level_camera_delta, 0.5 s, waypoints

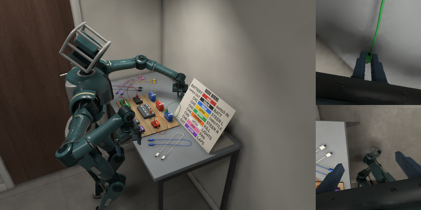R -145 904 935, -1 100 1, -76 0 -65, 110. L 162 1077 1674, 5 93 37, -99 0 13, 13. Base. Camera 1109, 0 57 82, 100 1 0

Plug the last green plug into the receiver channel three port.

R499500500500499500500 L450421432435505504487 B499500500
